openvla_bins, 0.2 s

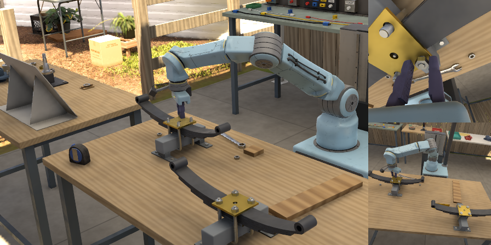R -14 -38 1974, 7 92 38, -26 -35 90, 25. Camera 824, -7 -93 -37

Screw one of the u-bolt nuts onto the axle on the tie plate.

124 129 127 122 51 97 88
